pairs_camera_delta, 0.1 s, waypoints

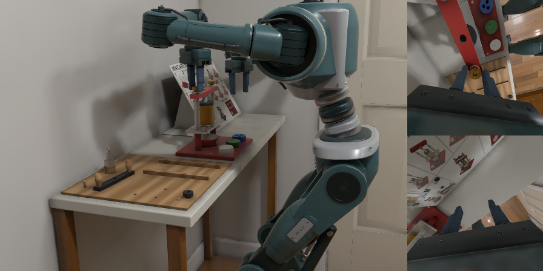R 140 -177 1811, 3 96 26, 76 -19 62, 59. L -24 -154 1469, 3 96 26, 58 20 -79, 34. Base. Camera 455, -3 -97 -26

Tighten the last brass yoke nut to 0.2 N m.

R: position x=+0 y=+0 z=-1 | L: position x=+0 y=+0 z=+0 rotation rx=-0.4 ry=-13.0 rz=-3.6 grip=-17 | base forward=+0 left=+0 turn_left=+0.0
